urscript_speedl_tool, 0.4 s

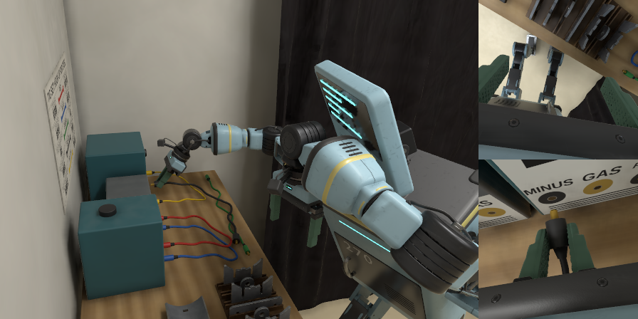R -272 690 1306, -57 80 -19, -31 1 95, 22. L 139 483 727, 0 100 0, -59 0 81, 110. Base. Camera 1615, 2 41 91, 100 -4 0

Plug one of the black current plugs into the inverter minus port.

speedl(in_tool([0.027, 0.002, 0.026, 0.00, 0.05, 0.00]), a=5) # right
rq_move(255) # right
speedl(in_tool([0.000, 0.000, 0.000, 0.00, 0.00, 0.00]), a=5) # left
rq_move(0) # left
set_base([0.000, 0.000, 0.000])
